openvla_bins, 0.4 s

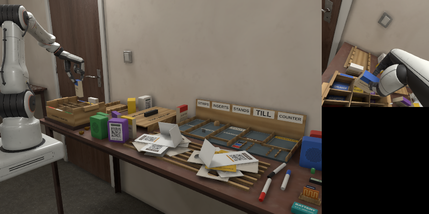R -530 -175 1591, 11 95 29, 84 -24 49, 10, tips 21 44 177, 22 86 178, 9 64 89, -15 61 79, -31 60 72. Base. Camera 470, -2 -97 -25

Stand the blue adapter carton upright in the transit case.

79 128 141 127 80 116 0 128 128 128 128 128 128 128 128 128 128 128 128 128 128 128 128 128 128
